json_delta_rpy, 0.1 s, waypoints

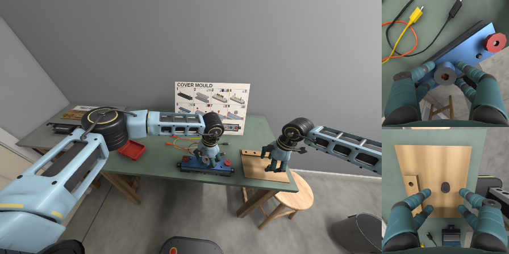R 466 -318 65, 0 0 -100, -100 0 0, 50, tips 18 -34 131, 19 33 131, -19 33 131, -19 -33 131. L 447 -32 75, 0 1 -100, -60 -80 -1, 38, tips 19 28 131, 19 -27 131, -19 -27 131, -19 27 131. Base. Camera 135 6 591, 71 7 -70, 10 -100 0

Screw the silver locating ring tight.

{"right": {"position": {"x": 0.3, "y": -0.4, "z": 0.2}, "rotation": {"roll": -0.2, "pitch": 0.1, "yaw": 0.0}, "thumb": {"thumb_x": 0.4, "thumb_y": -0.4, "thumb_z": 0.1}, "index": {"index_x": 0.0, "index_y": 0.3, "index_z": 0.0}, "middle": {"middle_x": 0.0, "middle_y": 0.2, "middle_z": 0.0}, "ring": {"ring_x": 0.0, "ring_y": -0.2, "ring_z": 0.0}}, "left": {"position": {"x": -0.7, "y": -0.7, "z": -0.5}, "rotation": {"roll": 0.0, "pitch": -0.1, "yaw": 54.8}, "thumb": {"thumb_x": 0.5, "thumb_y": 0.6, "thumb_z": 0.2}, "index": {"index_x": 0.0, "index_y": 0.1, "index_z": 0.1}, "middle": {"middle_x": 0.0, "middle_y": -0.4, "middle_z": -0.3}}, "base": {"forward": 0.4, "left": 0.1, "turn_left": 0.0}}
